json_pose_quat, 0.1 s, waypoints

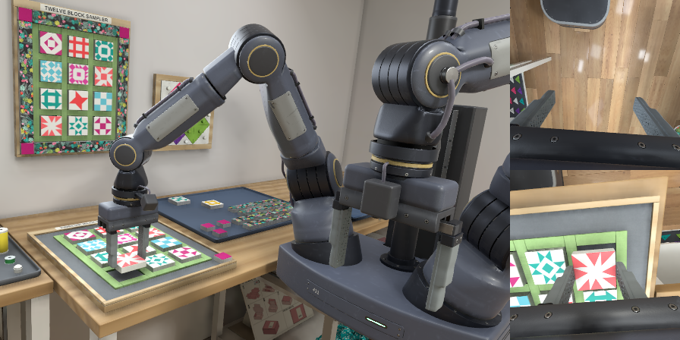R 445 -373 55, 0 0 -100, 100 3 0, 56. L 415 164 229, 0 0 -100, 0 100 0, 110. Base. Camera 829 351 421, -70 -69 -19, -71 70 9
{"right": {"position": [0.445, -0.373, 0.055], "rotation": [0.001, 0.697, 0.717, 0.000], "gripper": 0.056}, "left": {"position": [0.415, 0.164, 0.229], "rotation": [0.001, 0.000, -1.000, 0.000], "gripper": 0.110}, "base": [0.000, 0.000, 0.000]}

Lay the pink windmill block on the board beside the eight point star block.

{"right": {"position": [0.448, -0.370, 0.053], "rotation": [0.000, 0.699, 0.715, 0.003], "gripper": 0.051}, "left": {"position": [0.415, 0.163, 0.229]}}
